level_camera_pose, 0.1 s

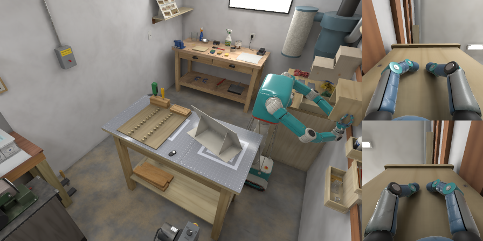R 1234 922 1192, -2 -100 1, 97 -1 25, 21, tips 0 -17 123, 18 0 122, 0 18 123, -18 0 122. L 1377 921 1436, -2 -100 0, -26 1 97, 22, tips 0 17 122, 17 0 122, 0 -19 122, -18 0 122. Base. Camera 2123, 0 63 77, 100 0 0
R809730548498400501597499525021t500500500i500500500m500500500r500500500 L844730609498400500474501597022t500500500i500500500m500500500r500500500 B500500500

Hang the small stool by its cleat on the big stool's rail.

R808730548498400500597499524006t499528479i460503461m498458460r542503460 L844731609498400500474501597007t499475484i462496468m499541458r541496461
